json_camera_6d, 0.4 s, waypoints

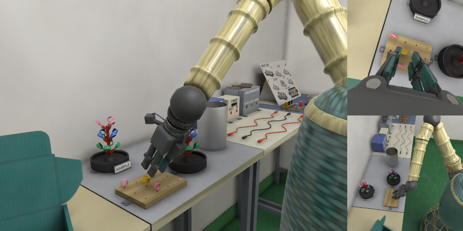R -53 138 820, -38 72 58, 69 -20 70, 28. Camera 1261, -2 -97 -26
{"arm": {"position": [-0.053, 0.138, 0.820], "rotation": [-0.617, -0.667, 0.417, 0.688, -0.201, 0.697], "gripper": 0.028}}

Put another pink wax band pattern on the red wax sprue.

{"arm": {"position": [-0.052, 0.179, 0.829], "rotation": [-0.600, -0.680, 0.422, 0.702, -0.194, 0.685], "gripper": 0.028}}
